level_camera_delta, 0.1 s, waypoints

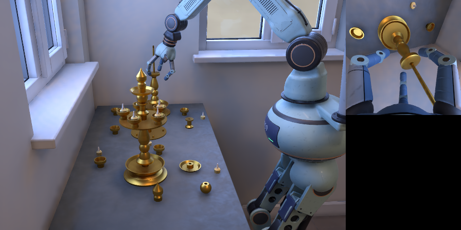R -67 443 1543, -32 93 20, -79 -38 48, 73, tips 0 -42 147, 39 22 146, -40 23 147. Base. Camera 648, 0 39 92, 100 1 0

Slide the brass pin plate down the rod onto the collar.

R505495495500500500497t500500500i498499500m502498500 B500500500
